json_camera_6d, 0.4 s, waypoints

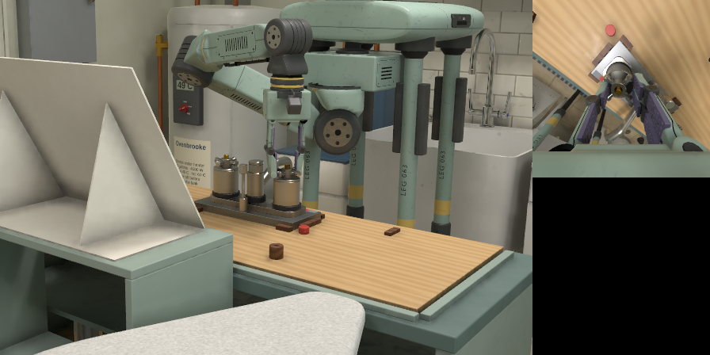R 37 -21 1426, -2 98 22, -99 2 -15, 37. Camera 412, 2 -98 -22
{"arm": {"position": [0.037, -0.021, 1.426], "rotation": [0.154, 0.216, -0.964, -0.988, 0.017, -0.154], "gripper": 0.037}}

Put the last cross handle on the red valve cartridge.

{"arm": {"position": [0.037, -0.020, 1.426], "rotation": [0.153, 0.215, -0.965, -0.988, 0.016, -0.153], "gripper": 0.050}}
